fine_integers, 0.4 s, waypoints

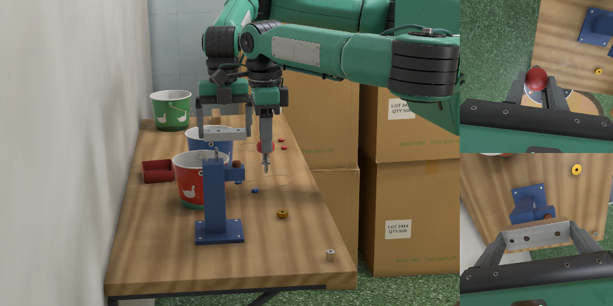R 595 -91 253, 0 0 -100, -98 18 0, 98. L 562 143 292, -1 0 -100, -18 -98 0, 34. Base. Camera 941 1497 734, -21 -93 -31, -97 23 -3
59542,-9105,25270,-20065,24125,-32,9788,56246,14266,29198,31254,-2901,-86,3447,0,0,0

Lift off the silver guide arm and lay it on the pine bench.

53955,-13597,22485,-20148,24112,-53,8760,56227,14209,29224,31271,-2908,-133,2449,38,-42,6
